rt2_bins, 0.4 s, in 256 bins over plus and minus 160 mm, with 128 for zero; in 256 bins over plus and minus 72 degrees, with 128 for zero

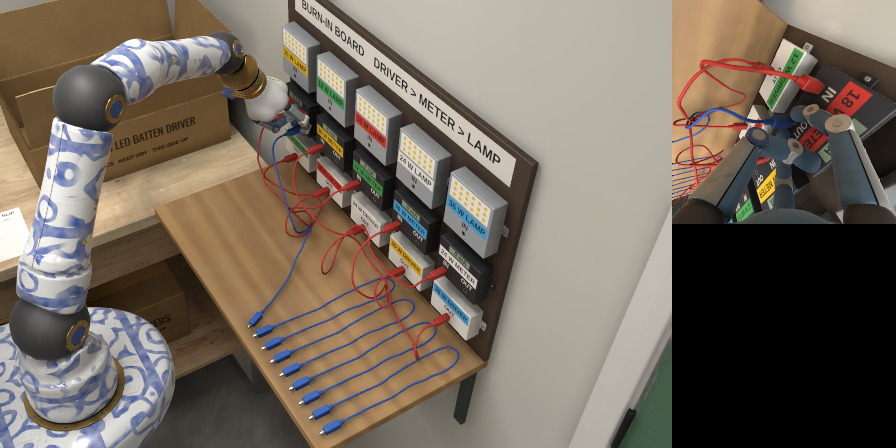R 619 251 158, 55 -1 -83, 83 -2 55, 28, tips 0 28 102, 16 8 147, -17 9 146. Base. Camera 25 -831 1053, 40 61 -68, 85 -53 2

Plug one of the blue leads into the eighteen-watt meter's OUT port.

0 117 127 141 118 139 148 198 128 128 128 129 130 127 128 128 128 128 128 128
